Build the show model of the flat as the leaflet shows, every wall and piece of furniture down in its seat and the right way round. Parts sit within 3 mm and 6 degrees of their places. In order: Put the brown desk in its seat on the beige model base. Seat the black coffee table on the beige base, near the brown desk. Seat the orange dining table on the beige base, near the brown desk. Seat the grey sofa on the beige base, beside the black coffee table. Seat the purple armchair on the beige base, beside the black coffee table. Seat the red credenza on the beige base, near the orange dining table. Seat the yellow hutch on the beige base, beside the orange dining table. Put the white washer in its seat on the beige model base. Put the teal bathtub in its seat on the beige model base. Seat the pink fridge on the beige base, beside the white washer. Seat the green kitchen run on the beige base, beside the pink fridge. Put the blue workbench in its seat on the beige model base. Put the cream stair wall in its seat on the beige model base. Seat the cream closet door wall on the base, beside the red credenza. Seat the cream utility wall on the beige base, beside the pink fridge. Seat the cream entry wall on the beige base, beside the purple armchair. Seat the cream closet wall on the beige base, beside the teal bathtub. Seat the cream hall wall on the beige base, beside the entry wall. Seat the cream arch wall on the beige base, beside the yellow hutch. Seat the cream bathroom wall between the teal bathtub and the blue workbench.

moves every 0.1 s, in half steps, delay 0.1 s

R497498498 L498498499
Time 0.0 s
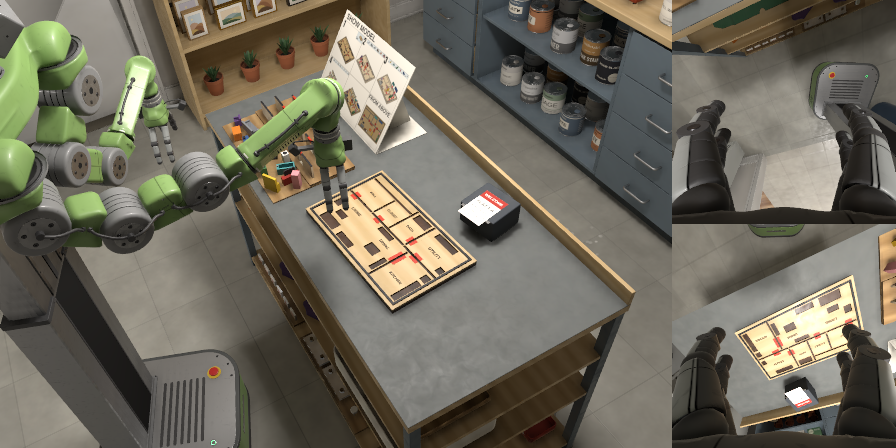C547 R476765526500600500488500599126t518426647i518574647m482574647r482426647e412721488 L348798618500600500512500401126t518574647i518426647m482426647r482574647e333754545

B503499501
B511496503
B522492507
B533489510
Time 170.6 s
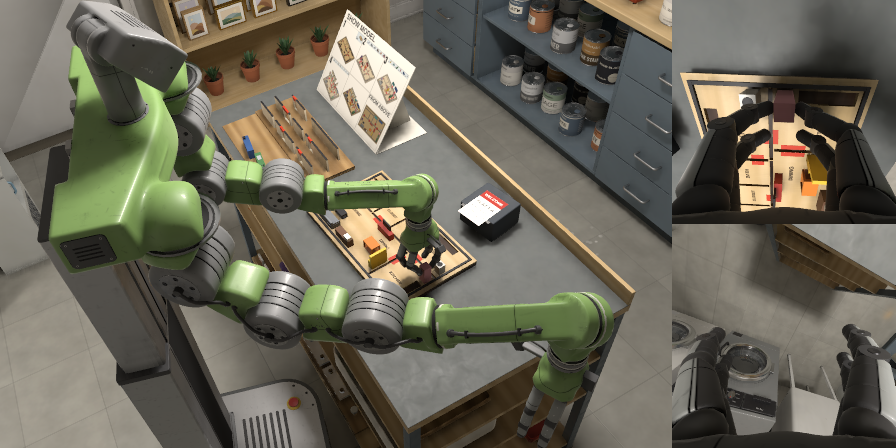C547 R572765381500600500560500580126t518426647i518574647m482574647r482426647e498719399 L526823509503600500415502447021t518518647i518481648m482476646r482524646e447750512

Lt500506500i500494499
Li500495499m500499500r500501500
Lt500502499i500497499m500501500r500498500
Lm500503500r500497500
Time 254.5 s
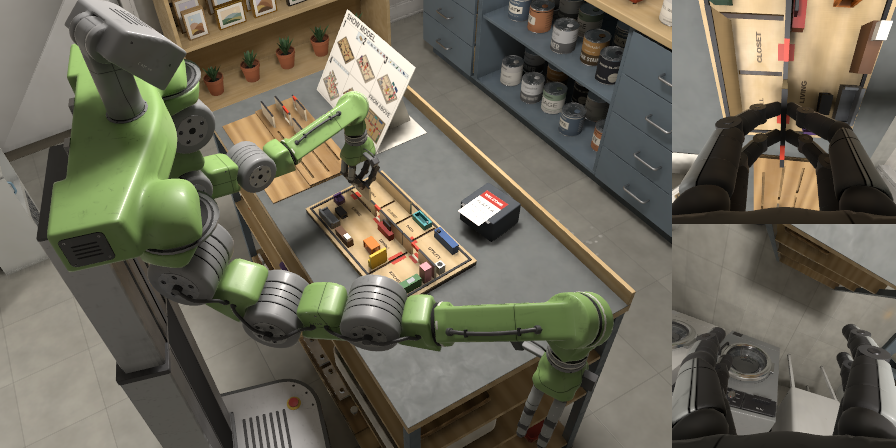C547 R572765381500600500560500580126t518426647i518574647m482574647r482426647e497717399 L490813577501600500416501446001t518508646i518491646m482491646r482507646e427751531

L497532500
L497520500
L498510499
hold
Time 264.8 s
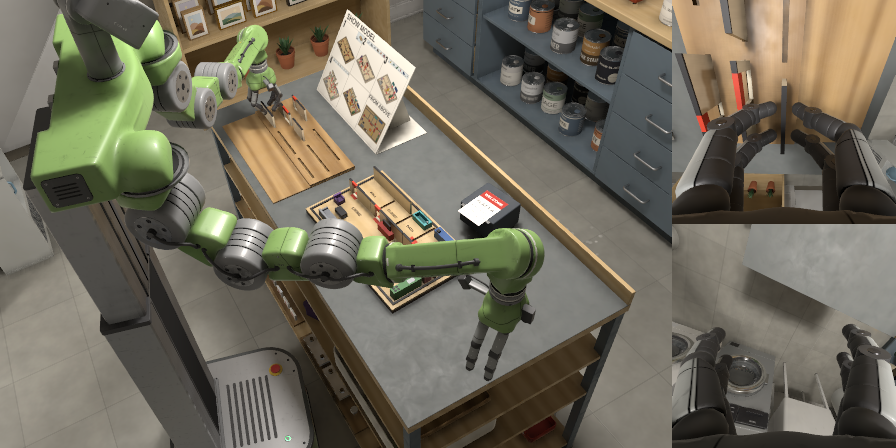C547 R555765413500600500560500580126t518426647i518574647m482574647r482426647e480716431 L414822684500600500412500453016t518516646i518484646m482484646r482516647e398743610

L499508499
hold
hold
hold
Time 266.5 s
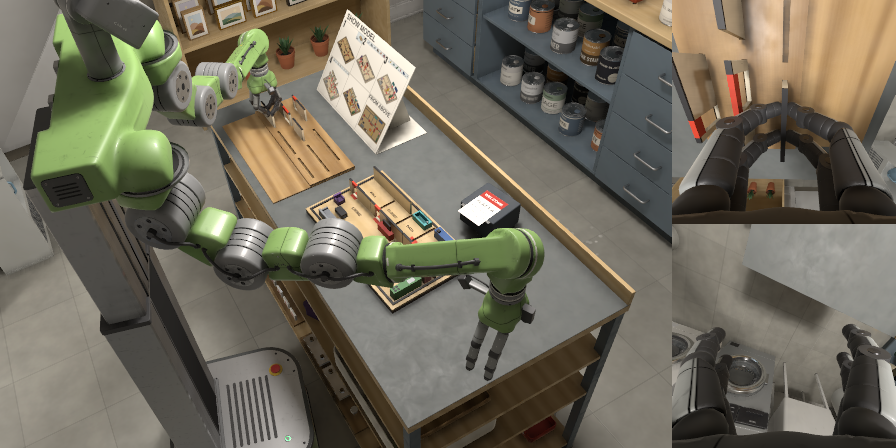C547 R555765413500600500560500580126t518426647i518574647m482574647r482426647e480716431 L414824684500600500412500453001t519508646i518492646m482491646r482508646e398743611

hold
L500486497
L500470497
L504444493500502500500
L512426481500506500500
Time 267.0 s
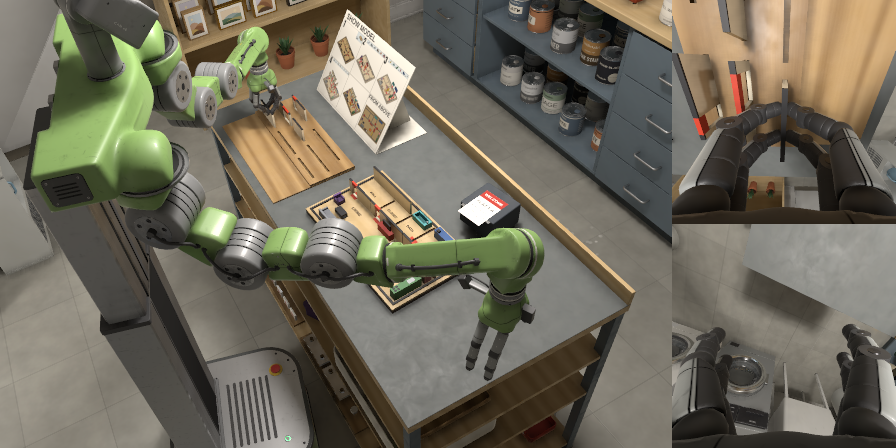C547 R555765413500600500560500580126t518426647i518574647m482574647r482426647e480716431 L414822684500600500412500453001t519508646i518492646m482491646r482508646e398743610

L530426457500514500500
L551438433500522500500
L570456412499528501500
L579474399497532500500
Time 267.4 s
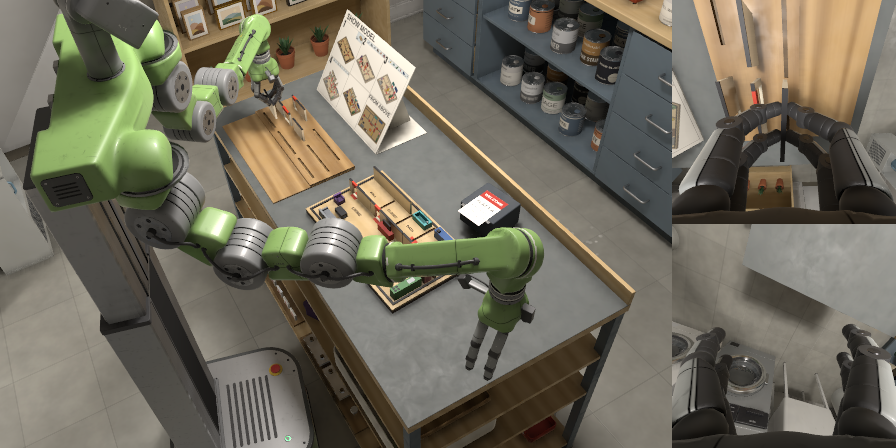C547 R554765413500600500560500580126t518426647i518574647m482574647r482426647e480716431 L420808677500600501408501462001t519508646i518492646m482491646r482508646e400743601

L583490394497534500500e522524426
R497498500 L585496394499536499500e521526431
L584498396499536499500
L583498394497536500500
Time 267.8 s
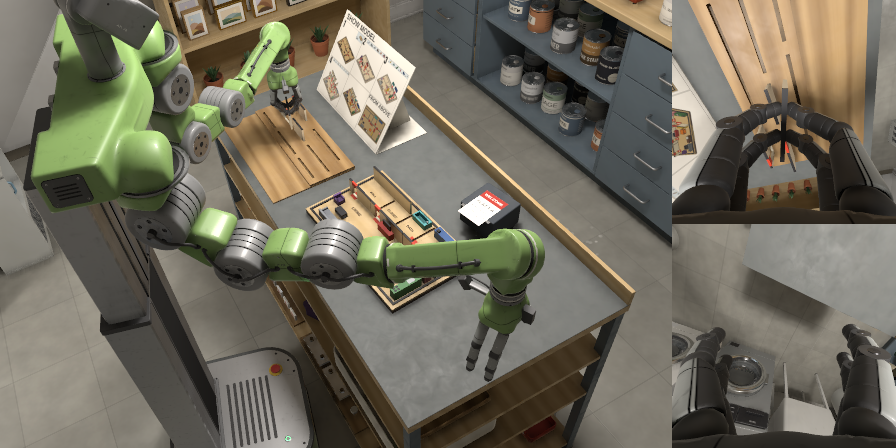C547 R555765413500600500560500580126t518426647i518574647m482574647r482426647e480716431 L438804655500600501401500485001t519508646i518492646m482491646r482508646e404748585

L583498394497536500500
L584496396499536499500
L586498394499536499500
L584498393497536500500
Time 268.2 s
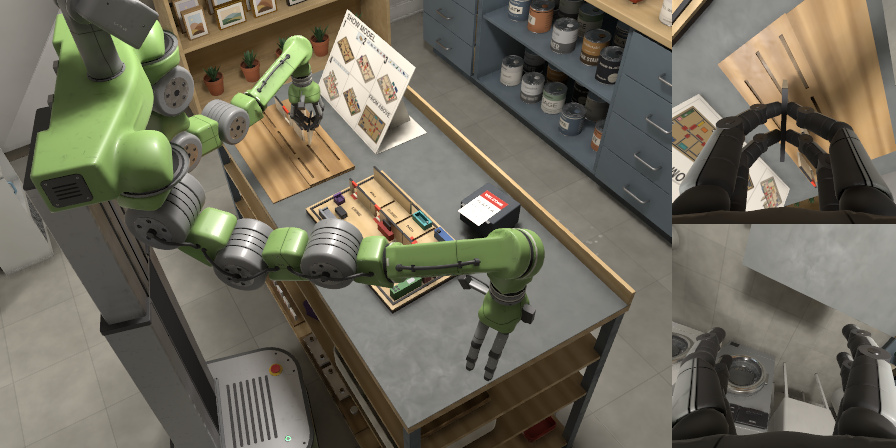C547 R555765413500600500560500580126t518426647i518574647m482574647r482426647e480716431 L455803634500600501401500511000t519508646i518492646m482491646r482508646e407750573

L581498396497536500500
L583498394499536499500
L584496396499536499500
L583496397499534499500
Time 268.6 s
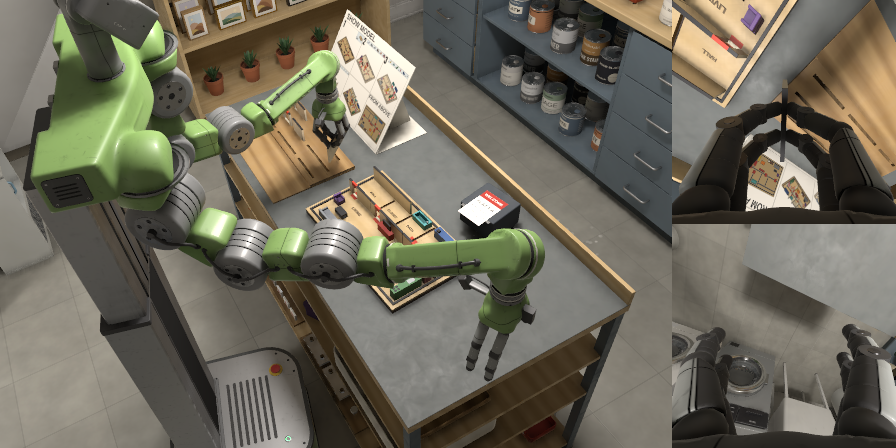C547 R555765413500600500560500580126t518426647i518574647m482574647r482426647e480716431 L473803611500600501407499537000t519508646i518492646m482491646r482508646e412750565

L583496397497534497500e544500477
L582498399496536499500
L582498399497536500500
L582496399499534499500
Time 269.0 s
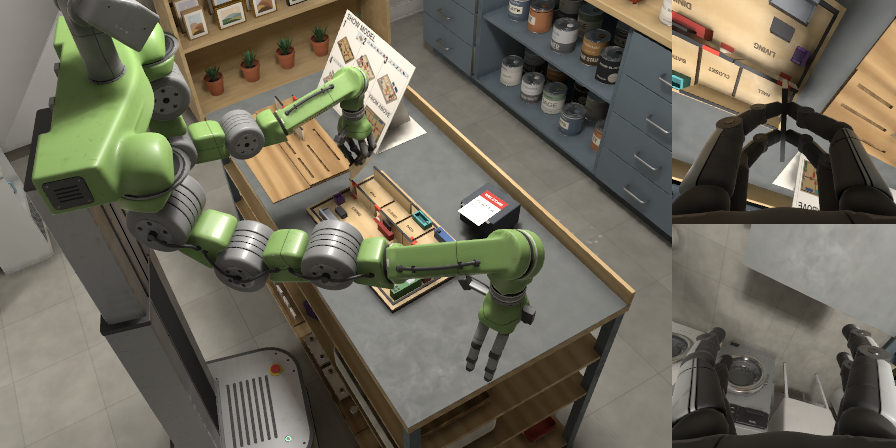C547 R555765413500600500560500580126t518426647i518574647m482574647r482426647e480717431 L491803589500600500419500559000t519508646i518492646m482491646r482508646e420749560

L576500402499532499500
L569502409500532497500
L559506424500528497500
L550512437499522499500
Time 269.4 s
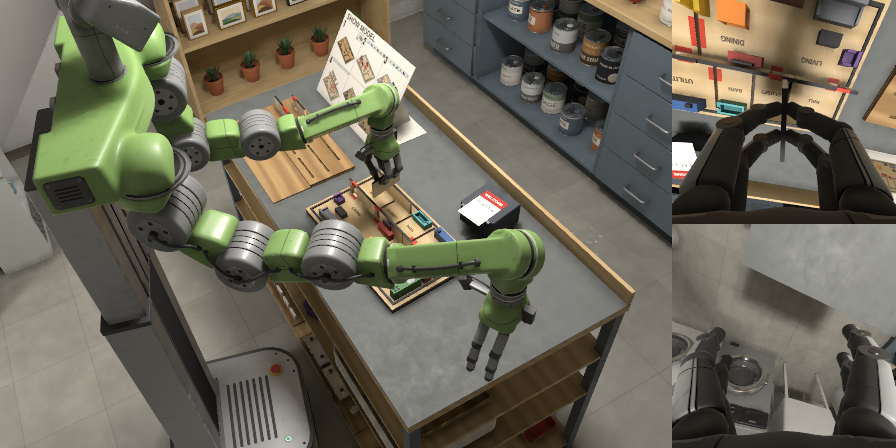C547 R555765413500600500560500580126t518426647i518574647m482574647r482426647e480717431 L508803569499600500436499577000t519508646i518492646m482491646r482508646e432746554

L534518458499514499500
L521518473499510499500
L508516488
L500508497
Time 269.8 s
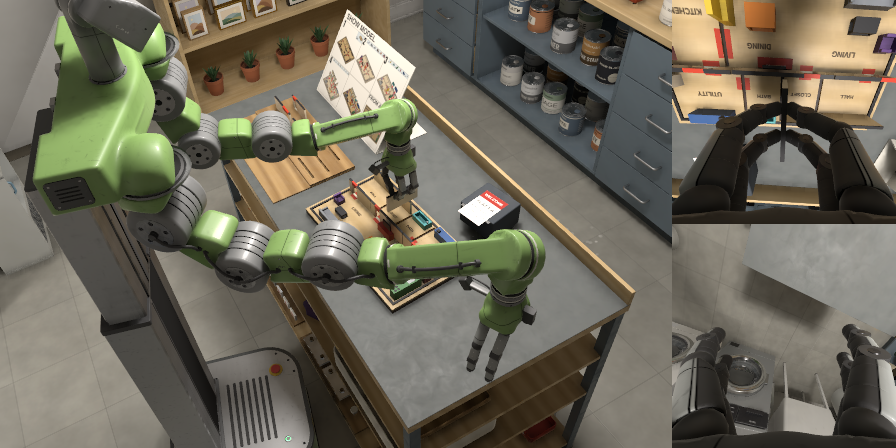C547 R555765413500600500560500580126t518426647i518574647m482574647r482426647e480717431 L517806558499600500446500584000t519508646i518492646m482491646r482508646e440745550

L496502502500500497500
hold
hold
L499500501
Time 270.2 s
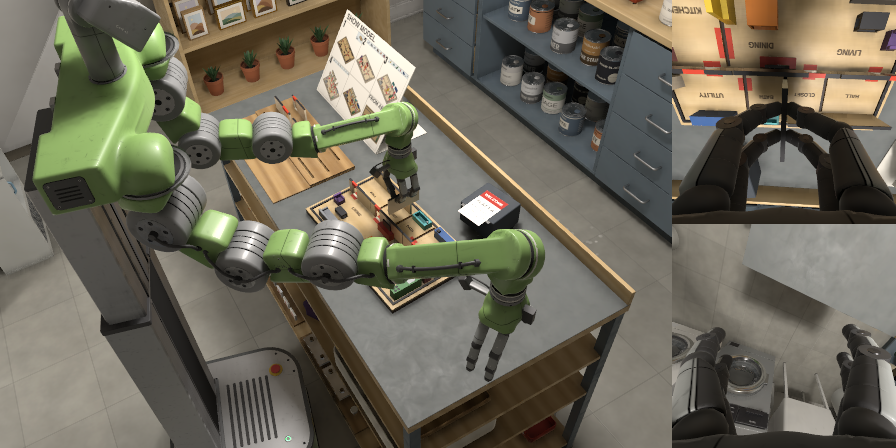C547 R555765413500600500560500580126t518426647i518574647m482574647r482426647e480717431 L517808557500600500447500585000t519508646i518492646m482491646r482508646e440746550

hold
hold
L496498502
hold
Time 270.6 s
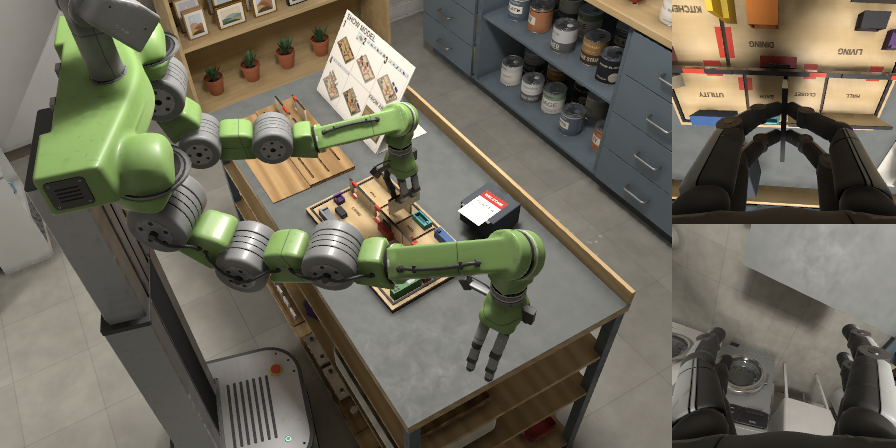C547 R555765413500600500560500580126t518426647i518574647m482574647r482426647e480717431 L517808557500600500447500585000t519508646i518492646m482491646r482508646e440746550

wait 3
L497500503i501518491m501517492r501481490
L496500504
hold
hold
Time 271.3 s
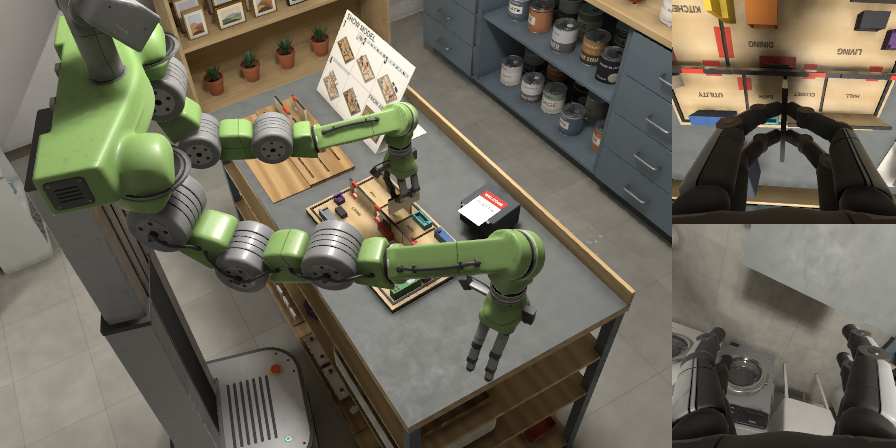C547 R555765413500600500560500580126t518426647i518574647m482574647r482426647e480717431 L517808558500600500447500585000t519508646i518492646m482491646r482508646e440746550

hold
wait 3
L496504502e503490503
L496514502499500499500e503496503
L496528502
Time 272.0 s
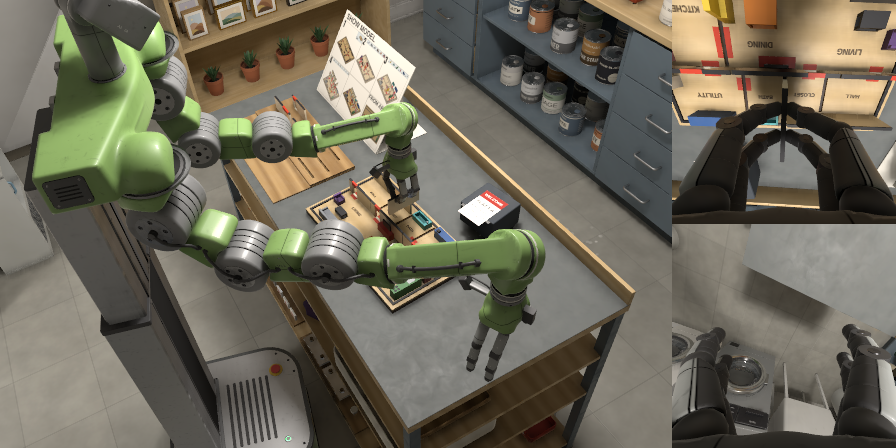C547 R555765413500600501560500580126t518426647i518574647m482574647r482426647e480717431 L517809558500600500447500585000t519508646i518492646m482491646r482508646e440745550

L496540502
L497538503
L497534503t499489494i501518491m501517492r501482490
L497522500i501518491m501517492r501482490
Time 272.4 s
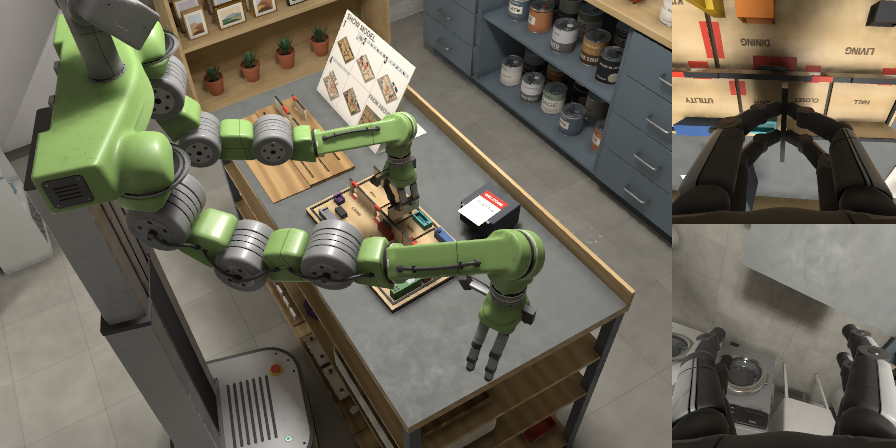C547 R555765413500600500560500580126t518426647i518574647m482574647r482426647e480716431 L517817558500600499447501585001t519508646i518492646m482491646r482508646e440748550

L497512500500498500500i501518491m501517492r501482490
L499506501496498504500i501517492m501517493r501482491
L500502503495500506500i501517492m501517493r501482491
L499502504496500504500i501517491m501517492r501482491
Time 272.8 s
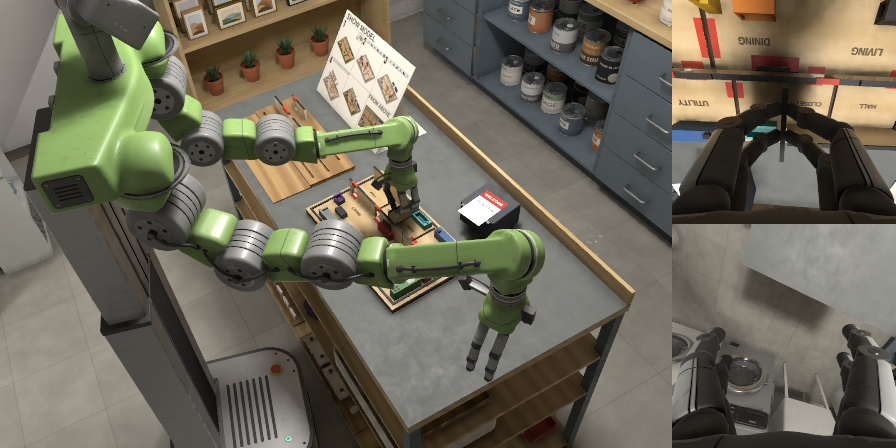C547 R555765413500600500560500580126t518426647i518574647m482574647r482426647e480717431 L517820558498600497446501584001t518508645i518492646m482491646r482507645e441748551

L497504503
L496506502
L496504502
L499502501
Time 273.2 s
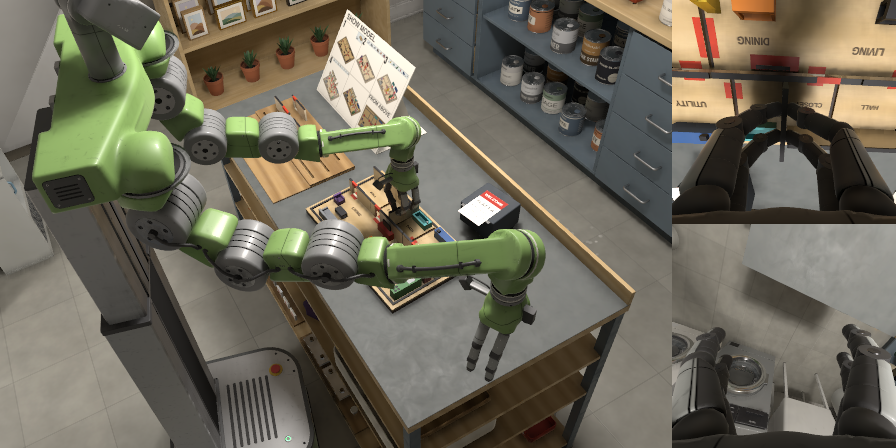C547 R555765413500600500560500580126t518426647i518574647m482574647r482426647e480716431 L517821558497600496446501584001t518508645i518492646m482491646r482507646e443747551

L500502503
L499502501503500497500
L496504502502500494500
L493506499502500494500
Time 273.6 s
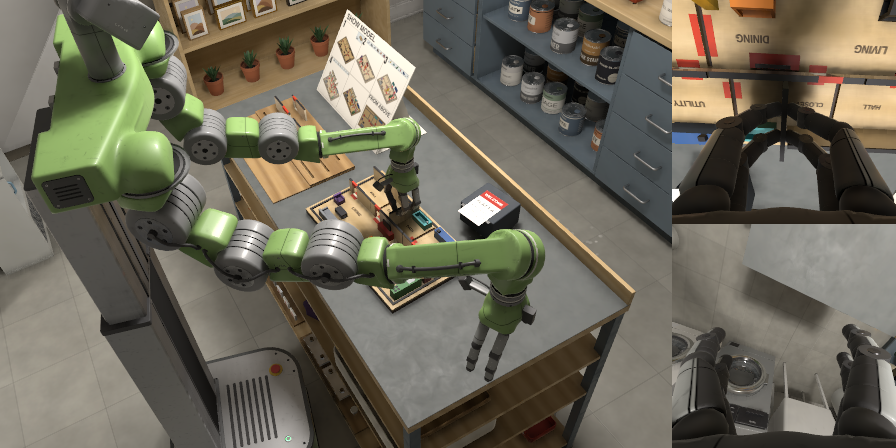C547 R555765413500600500560500580126t518426647i518574647m482574647r482426647e480716431 L518822558498600497446501584000t518508645i518492646m482491646r482508646e443747551

L493506499
L494504500501500499500
hold
hold
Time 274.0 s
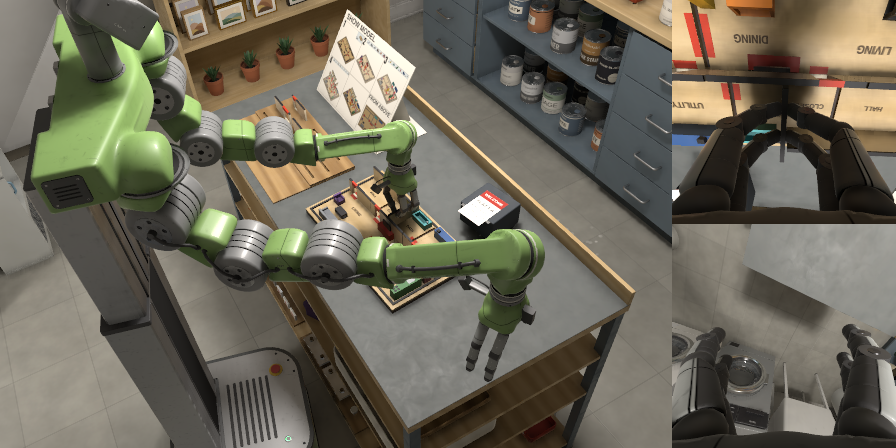C547 R555765413500600500560500580126t518426647i518574647m482574647r482426647e480716431 L517823558500600499446501584001t518508645i518492646m482491646r482508646e440749551

hold
L497502500t500494498i500509497m500509497r500490496
Lt500499500i500501500m500501500r500499500
Lt500501500i500499500m500499500r500501500
Lt500501500i500499500m500499500r500501500
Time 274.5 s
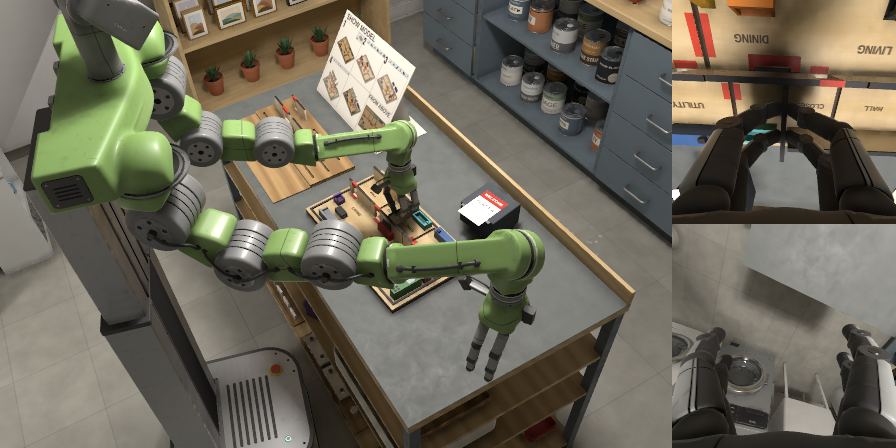C547 R555765413500600500560500580126t518426647i518574647m482574647r482426647e480716431 L517822558501600499446501584002t518509646i518491646m482490646r482508646e440750551

L496500502t500502499i500498499m500498499r500502499
L496496502t500503499i500498499m500498499r500502499
L497484500t500504500i500496500m500497500r500504500
L496472502m500497500r500505500
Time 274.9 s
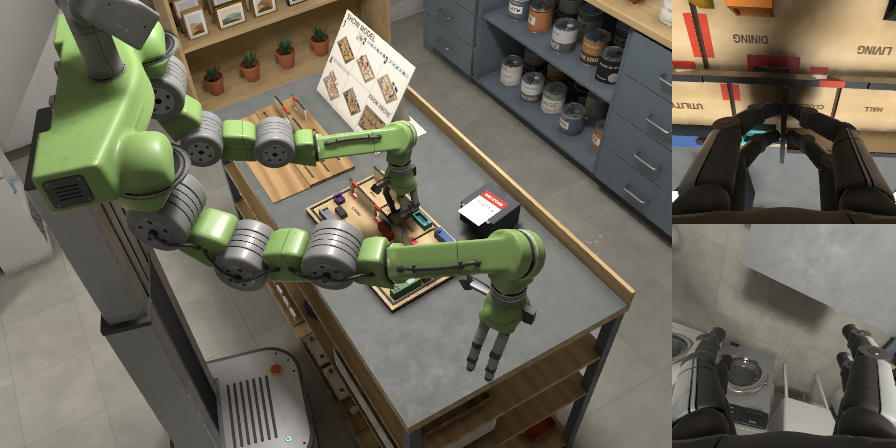C547 R555765413500600500560500580126t518426647i518574647m482574647r482426647e480716431 L517823558500600499446501584007t518512645i518489646m482488646r482510645e440750551

L493462507500498500500t500502501i500496501m500497501r500504501
L485460516500494500500t500502501r500503501
L469464542500484500500m500498501
L450474565500474500500
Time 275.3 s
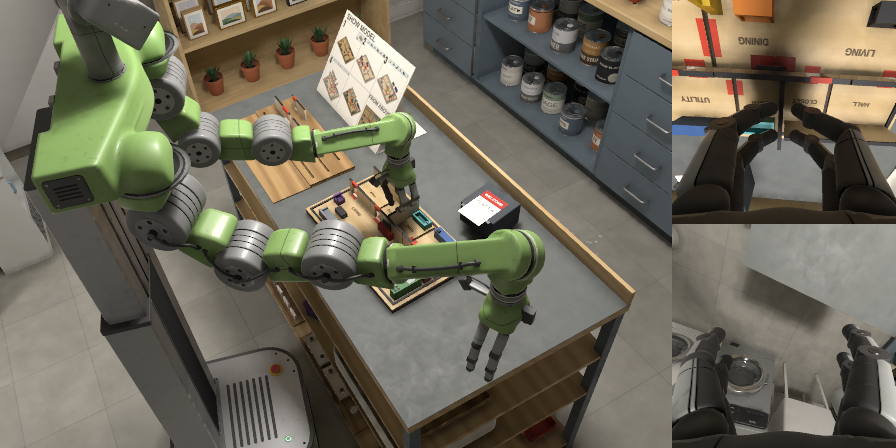C547 R555765413500600500560500580126t518426647i518574647m482574647r482426647e480716431 L516816559501600499445501583015t518515646i518485646m482485646r482515646e438748551

L435486586500466500500m500499500r500501500
L424494598500460500500
L421502604500458503500
L421502604500458503500
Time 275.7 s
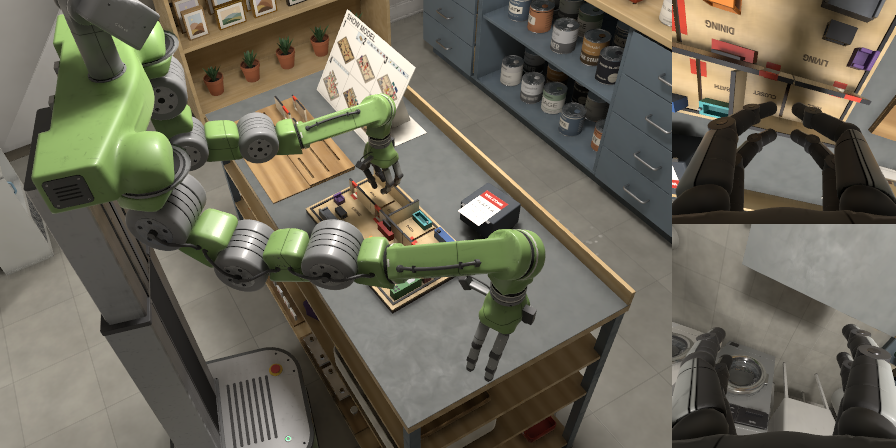C547 R555765413500600501560500580126t518426647i518574647m482574647r482426647e480716431 L504812576501600499427502568016t518516646i518484646m482484647r482516646e428750556

L424502601501458501500
L423502603501458501500
L423504603501458501500
L423504603501458501500
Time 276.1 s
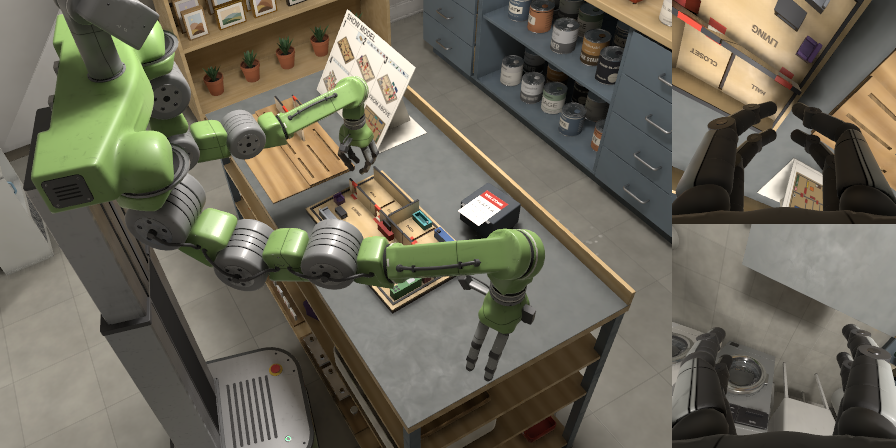C547 R555765413500600501560500580126t518426647i518574647m482574647r482426647e480716431 L488813598501600499409501542016t518516646i518484646m482484647r482516646e418751562

L423502603501458501500
L421502604501458501500
L423502603501458501500
L424504601501460501500
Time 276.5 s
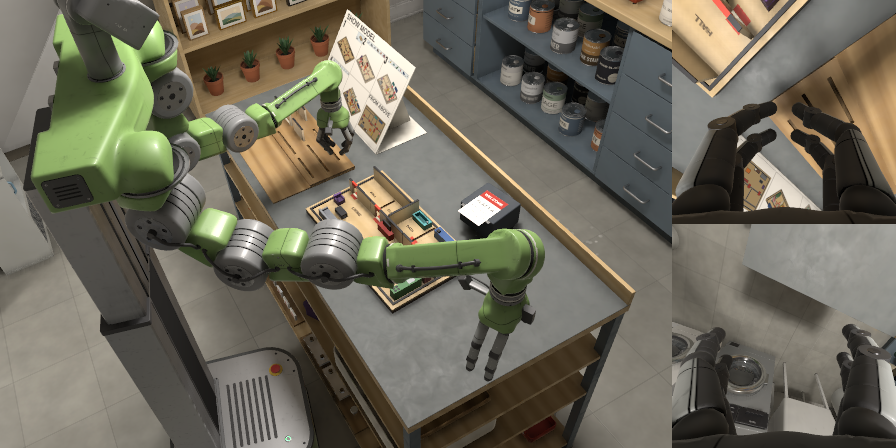C547 R555765413500600500560500580126t518426647i518574647m482574647r482426647e480716431 L471814620501600499401501512016t518516646i518484646m482484647r482516646e413751569

L423502603501458501500
L424502601501458501500
L429502595501462501500
L433504588501464501500
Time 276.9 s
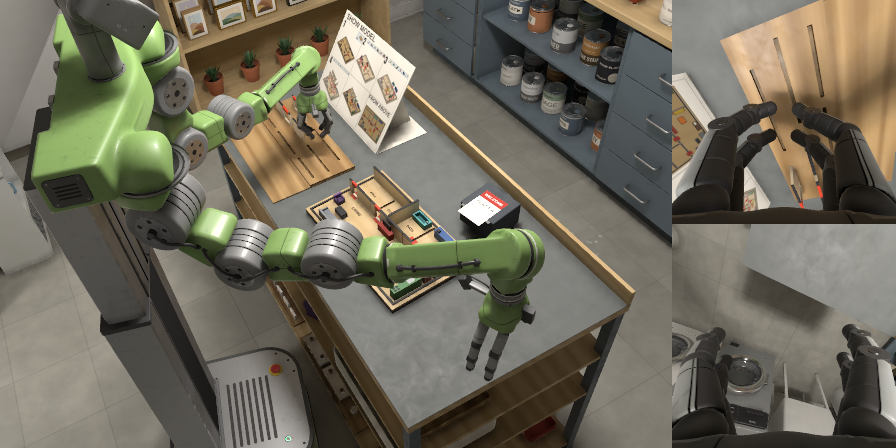C547 R555765413500600500560500580126t518426647i518574647m482574647r482426647e480716431 L455815642500600499402500481016t518516646i518484646m482484647r482516646e410749580

L442506574503470500500
L454508561503476500500
L467510543501482501500
L476510530501486501500
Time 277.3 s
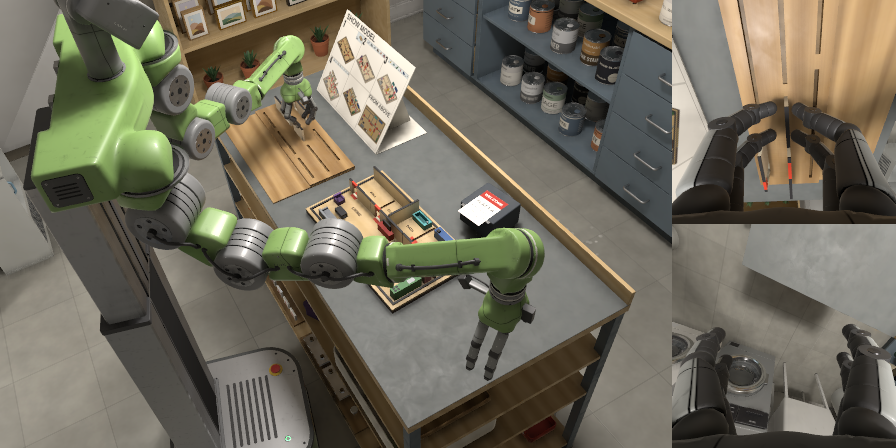C547 R555765413500600500560500580126t518426647i518574647m482574647r482426647e480716431 L443816658500600499409500459016t518516646i518484646m482484647r482516646e408746590

L487510515
L493506505501498499500
hold
hold
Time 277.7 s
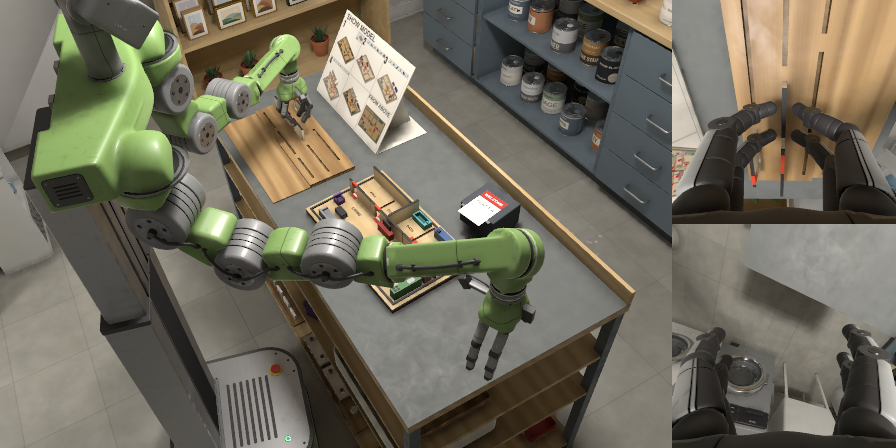C547 R555765413500600500560500580126t518426647i518574647m482574647r482426647e480716431 L440819663500600500412500453016t518516646i518484646m482484647r482516646e408746593

hold
hold
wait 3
L500498497
hold
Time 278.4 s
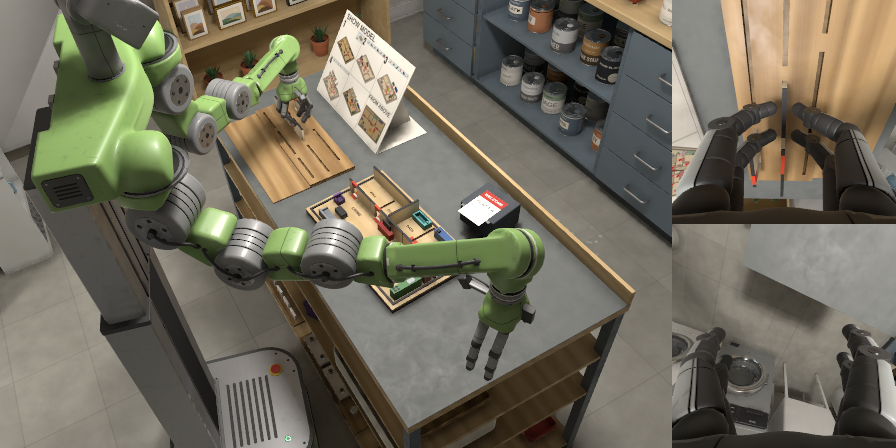C547 R555765413500600500560500580126t518426647i518574647m482574647r482426647e480716431 L440819663500600500411500453016t518516646i518484646m482484647r482516646e407746593

hold
L497498497
hold
L499500499
L499508499
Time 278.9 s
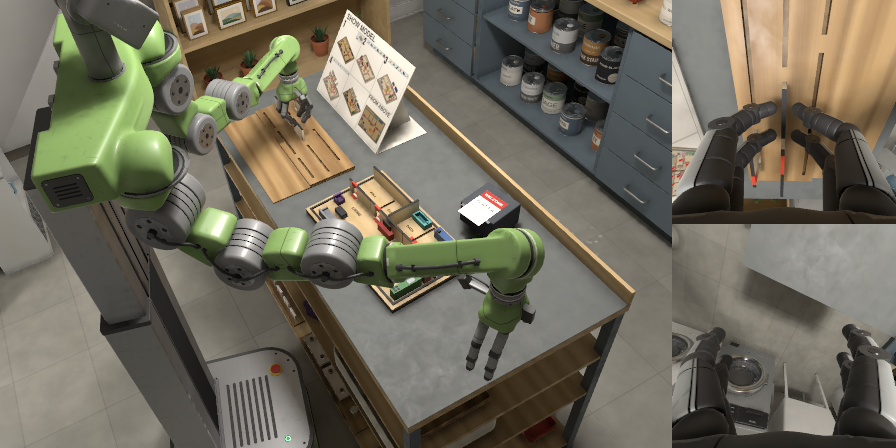C547 R555765413500600500560500580126t518426647i518574647m482574647r482426647e480716431 L440818662500600500411500454016t518516646i518484646m482484647r482516646e407746593

L499516499
L499522499
L499522499
L499516499
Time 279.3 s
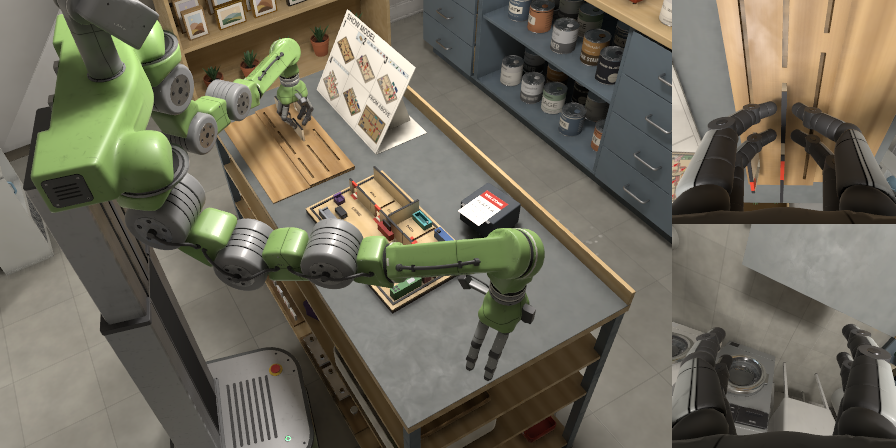C547 R555765413500600500560500580126t518426647i518574647m482574647r482426647e480716431 L440822662500600500411500454016t518516646i518484646m482484647r482516646e408747593

L499508499
L499502499
hold
hold
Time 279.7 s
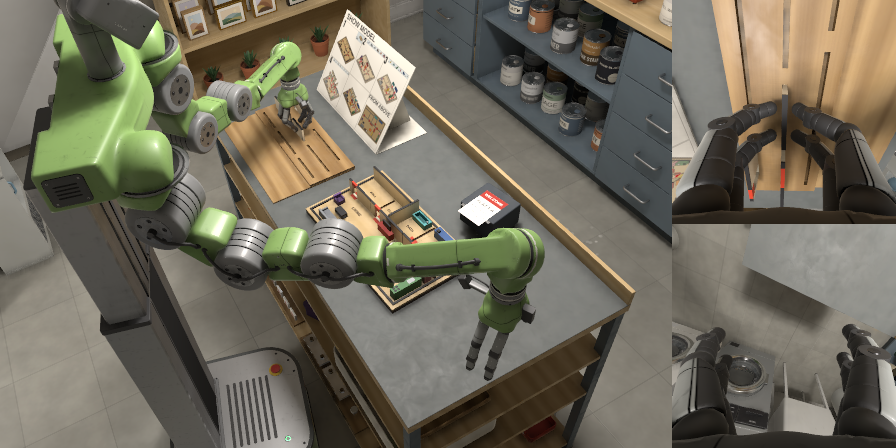C547 R555765413500600500560500580126t518426647i518574647m482574647r482426647e480716431 L440824663500600500411500453016t518516646i518484646m482484647r482516646e408748594

L499498499500498500500t501498500i500502500m500503500r500498500
Lt501495500i500505500m500505500r500495500
Lm500505500
Lt500495500i500505500m500505500r500495500
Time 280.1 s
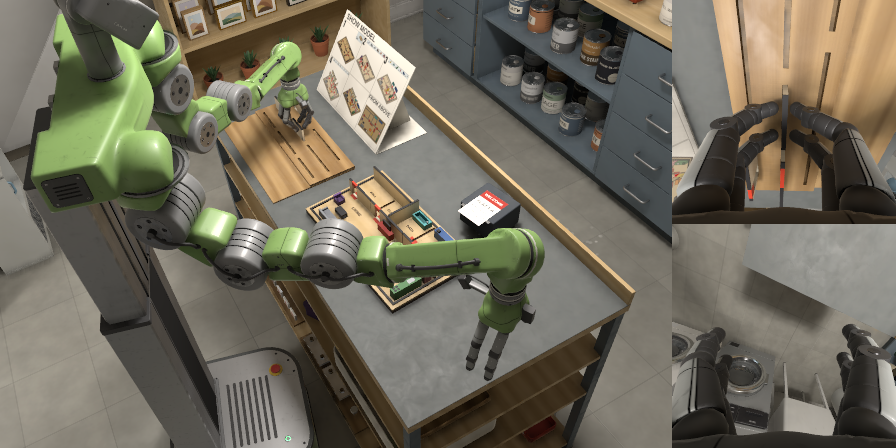C547 R555765413500600500560500580126t518426647i518574647m482574647r482426647e480716431 L440824663500600500412500453010t519513646i518487647m482487647r482514647e408748594

Lt500495500i500505500m500505500r500495500
Lt500495500i500505500m500505500r500495500
Lt500501500i500500499m500501500r500495500
Lt500495498i500508497m500508497r500493497
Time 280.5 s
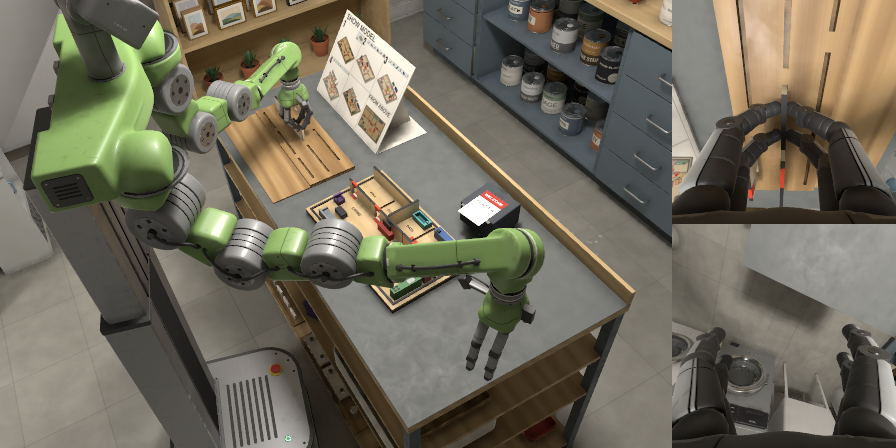C547 R555765413500600500560500580126t518426647i518574647m482574647r482426647e480716431 L440824663500600500412500453003t519509647i518490647m482490648r482510647e408748594

Lt500490495i500515493m500515493r500486493
Lt500485493i500521490m500521489r500481490
hold
Li500519490
hold
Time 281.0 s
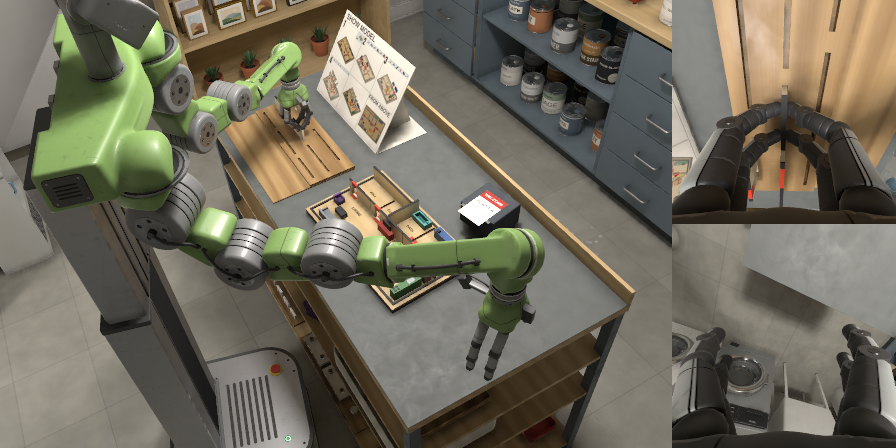C547 R555765413500600500560500580126t518426647i518574647m482574647r482426647e480716431 L440824663500600500412500453000t519508646i518491646m482492647r482508646e408748594

hold
L499486499
L500468497
L502444491500496500500
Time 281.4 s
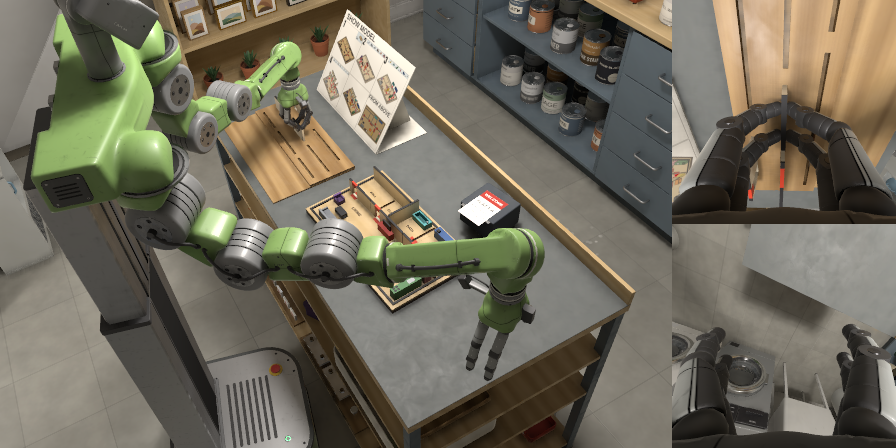C547 R555765413500600500560500580126t518426647i518574647m482574647r482426647e480716431 L440823662500600500412500453000t519508646i518491646m482492646r482508646e408748593

L512426481500490500500
L531426453500478500500
L551438427500464500500
L566458407500452500500
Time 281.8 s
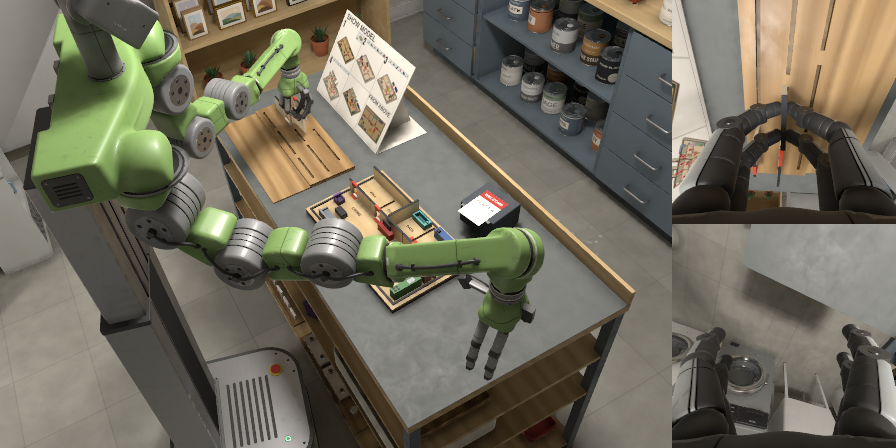C547 R555765414500600500560500580126t518426647i518574647m482574647r482426647e480716431 L444810658500600500416500446000t519508646i518492646m482492646r482508646e408744589

L576476393499444499500
L578490387499442499500
L580494389499442499500
L580496389499442499500
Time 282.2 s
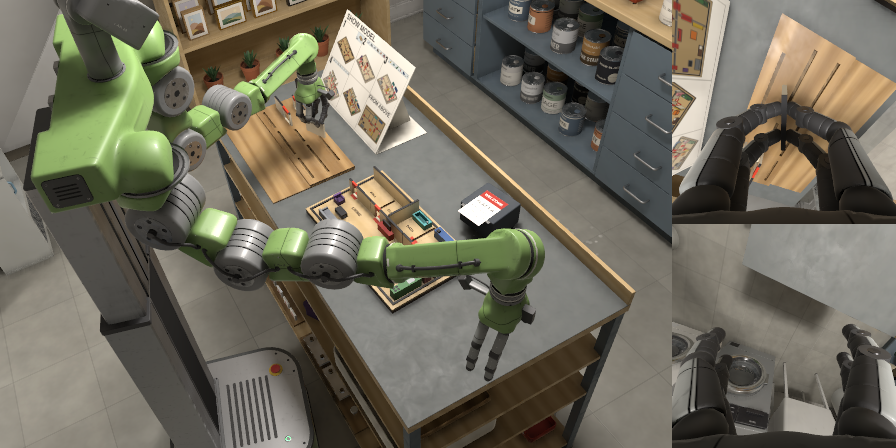C547 R555765413500600500560500580126t518426647i518574647m482574647r482426647e480716431 L459804637500600501442501418000t519508646i518492646m482492646r482508646e410741576

L580496389499440499500
L580496389499440499500
L580496389499442499500
L580496389500442500500
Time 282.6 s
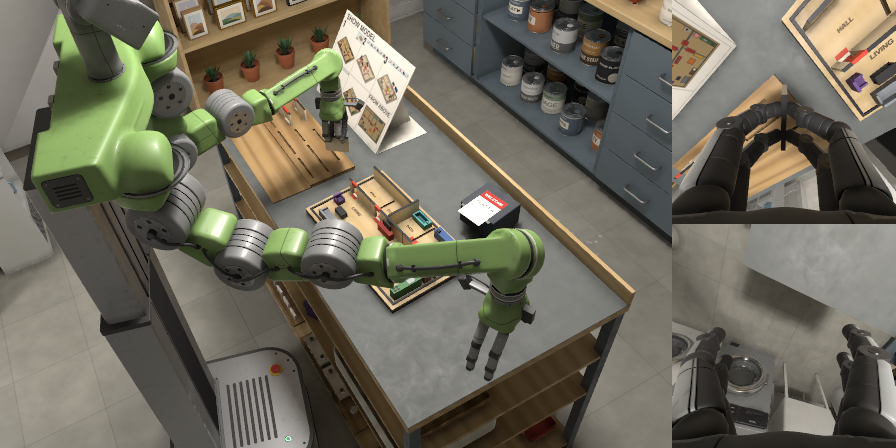C547 R555765413500600500560500580126t518426647i518574647m482574647r482426647e480716431 L476803614500600502482502402000t519508646i518492646m482492646r482508646e414738566

L578496390500442500500
L574498395500444497500
L570500402500448497500
L560506414499454499500
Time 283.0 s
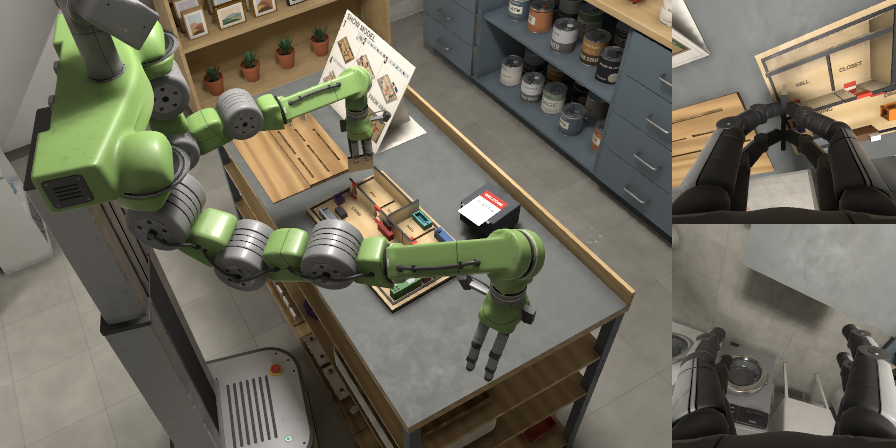C547 R555765413500600500560500580126t518426647i518574647m482574647r482426647e480716431 L493803590499600503523503403000t519508646i518492646m482492646r482508646e422734560

L548512430499462499500
L534518453499472499500
L521518470499482499500
L509514487
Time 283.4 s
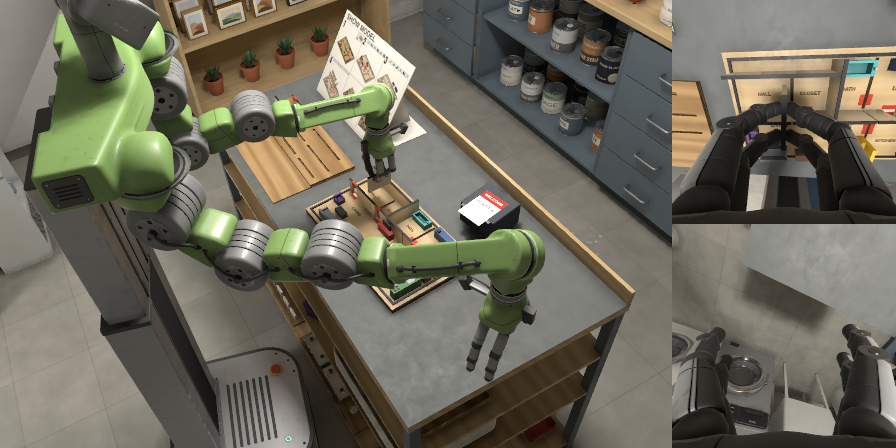C547 R555765413500600500560500580126t518426647i518574647m482574647r482426647e480717431 L504805575498600502549503413000t519508646i518492646m482492646r482508646e430733556

L501508496
L497504500501500499500
hold
hold
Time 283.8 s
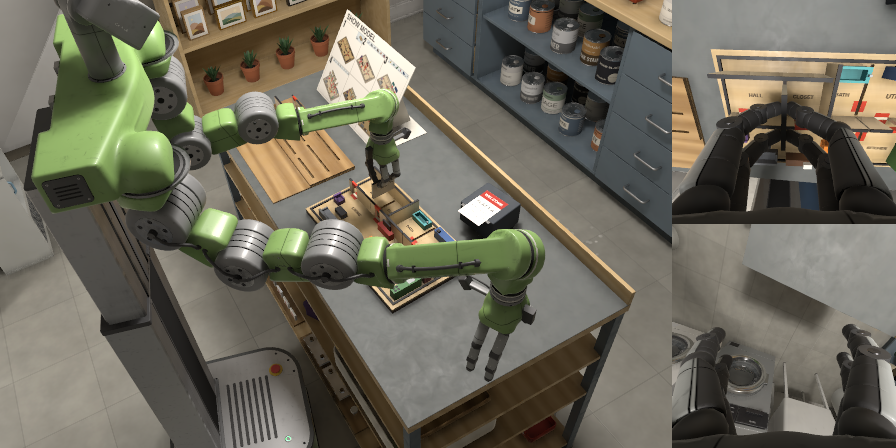C547 R555765413500600500560500580126t518426647i518574647m482574647r482426647e480717431 L506808573498600502553503415000t519508646i518492646m482492646r482508646e432734555

hold
hold
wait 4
L495498503
hold
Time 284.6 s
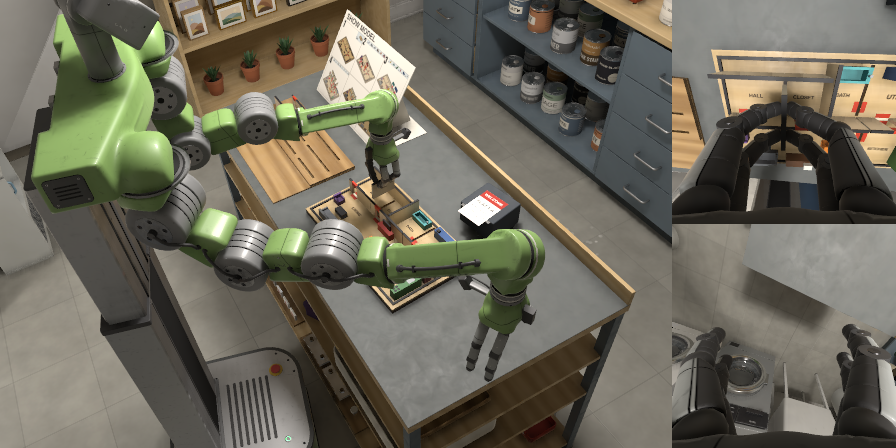C547 R555765413500600500560500580126t518426647i518574647m482574647r482426647e480716431 L506808573499600503553503415000t519508646i518492646m482492646r482508646e431734555

hold
L499500501
Li500518491r500481490
hold
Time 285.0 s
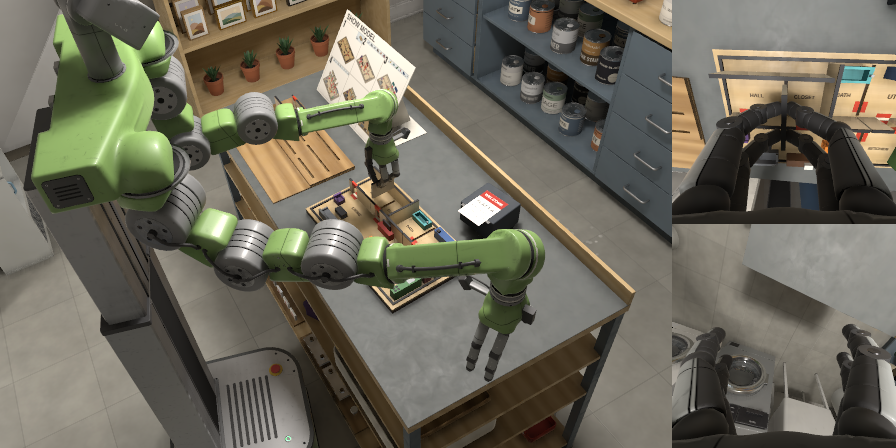C547 R555765413500600500560500580126t518426647i518574647m482574647r482426647e480716431 L506808573499600503553503415000t519508646i518492646m482492646r482508646e431734555

hold
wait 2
Re503496500 L497504500499500499500e501512501
L497514500498500496500
L496528502
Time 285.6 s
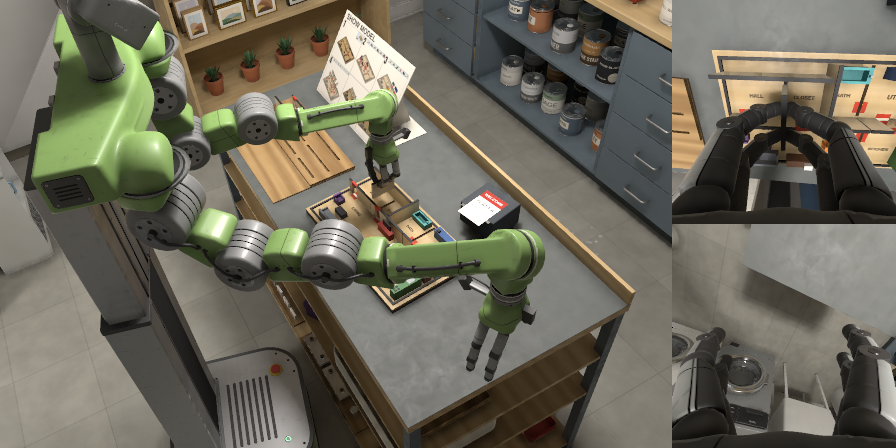C547 R555765413500600500560500580126t518426647i518574647m482574647r482426647e480716431 L506808573499600502553502415000t519508646i518491646m482492646r482508646e431735555

L496536502
L497538500
L497534500
L497526500
